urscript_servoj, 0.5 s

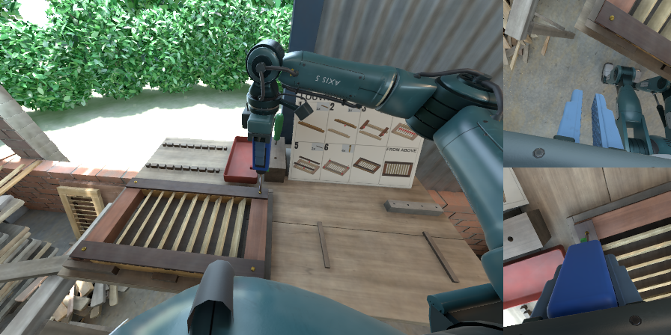R joints 96 28 -84 94 -84 98 -3, 466 -93 196, 0 0 -100, -94 35 0, 42. L joints 134 101 -110 134 -78 112 -143, 257 385 206, 0 -1 -100, 0 -100 1, 13. Torso joints 406. Base. Head -9 43. Camera 109 -12 489, 72 -11 -68, -15 -99 0
servoj([1.6683, 0.4879, -1.4717, 1.6349, -1.4704, 1.7112, -0.0568]) # right
rq_move(158) # right
servoj([2.3376, 1.7623, -1.9220, 2.3412, -1.3688, 1.9491, -2.4976]) # left
rq_move(225) # left
set_torso([0.406])
set_base([0.000, 0.000, 0.0000])
set_head([-0.1517, 0.7509])

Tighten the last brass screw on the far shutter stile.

servoj([1.6644, 0.4974, -1.4663, 1.6417, -1.4633, 1.7073, -0.0911]) # right
rq_move(181) # right
servoj([2.3386, 1.7602, -1.9208, 2.3399, -1.3665, 1.9503, -2.4966]) # left
